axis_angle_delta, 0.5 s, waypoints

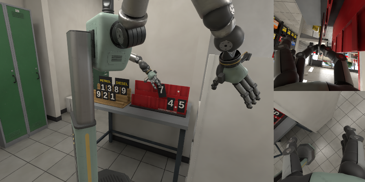R 354 -563 382, 58 8 -81, 0 -100 -10, 126, tips 0 -75 145, 23 74 147, 0 74 147, -23 74 147. L 557 105 240, 36 -66 -66, 85 52 -7, 0, tips 0 9 143, 23 -78 145, 0 -6 146, -23 -80 145. Base. Camera -239 -831 529, 49 82 -28, 86 -50 4

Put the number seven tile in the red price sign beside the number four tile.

right position: 0.0 0.0 0.0
left position: 1.2 1.1 -1.8; rotation: -0.67 -0.03 -0.74 0.7; gripper: 0.0; thumb: 0.0 -2.0 -1.1; index: 0.0 0.0 0.0; middle: 0.0 3.1 -2.1; ring: 0.0 0.1 0.0
base: 0.0 0.0 0.0
